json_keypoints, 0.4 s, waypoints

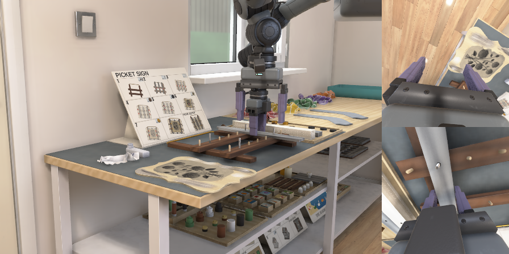R 327 -199 45, 0 0 -100, 44 90 0, 46. L 278 305 182, 0 0 -100, 98 -18 0, 94. Base. Camera 195 1369 354, 24 -95 -19, -97 -24 0
{"right": {"points": [327.3, -199.2, 164.8, 312.3, -228.4, 44.8, 341.1, -168.9, 44.9]}, "left": {"points": [278.1, 305.5, 301.8, 334.1, 295.5, 181.7, 221.9, 315.5, 181.8]}, "base": [0.0, 0.0, 0.000]}

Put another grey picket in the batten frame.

{"right": {"points": [327.7, -200.3, 179.8, 310.8, -233.0, 59.8, 343.1, -166.3, 59.9]}, "base": [0.1, 0.1, 0.000]}
